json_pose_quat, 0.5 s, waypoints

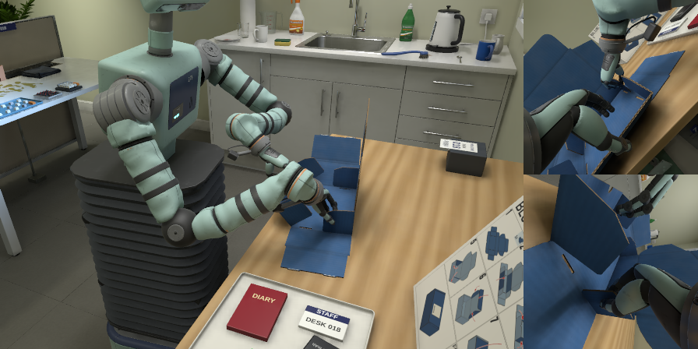R 558 -126 45, 50 1 -86, 8 100 5, 0, tips 12 32 104, 17 41 105, 3 44 104. L 413 -49 77, 24 -5 -97, -95 21 -24, 53, tips 13 -6 105, 18 -71 106, 3 -71 105. Base. Camera 615 -1030 658, -23 85 -48, 97 26 -1
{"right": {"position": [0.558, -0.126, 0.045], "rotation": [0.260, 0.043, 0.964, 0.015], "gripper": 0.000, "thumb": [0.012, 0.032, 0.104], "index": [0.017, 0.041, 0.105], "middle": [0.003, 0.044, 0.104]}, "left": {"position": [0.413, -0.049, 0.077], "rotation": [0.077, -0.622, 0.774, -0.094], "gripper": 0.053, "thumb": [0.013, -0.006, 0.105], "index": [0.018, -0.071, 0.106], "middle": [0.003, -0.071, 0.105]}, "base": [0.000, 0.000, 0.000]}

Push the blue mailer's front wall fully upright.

{"right": {"position": [0.560, -0.126, 0.041], "rotation": [0.258, 0.043, 0.965, 0.014], "thumb": [0.019, 0.045, 0.099], "index": [0.016, 0.035, 0.102], "middle": [0.003, 0.042, 0.103]}, "left": {"position": [0.467, -0.049, 0.067], "rotation": [0.076, -0.623, 0.773, -0.093], "gripper": 0.055, "thumb": [0.013, -0.006, 0.104], "index": [0.018, -0.072, 0.105], "middle": [0.004, -0.072, 0.105]}}
